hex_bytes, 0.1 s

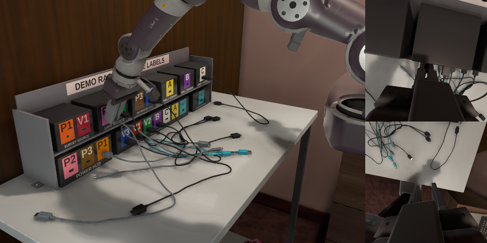R 354 198 1134, -28 96 5, 20 1 98, 29. L -191 353 900, -36 90 23, 54 -1 84, 10. Base. Camera 490, 0 38 93, 100 -1 0

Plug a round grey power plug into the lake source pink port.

7FC7FE7FD800800800B0A81780180A800800800FF2800800800
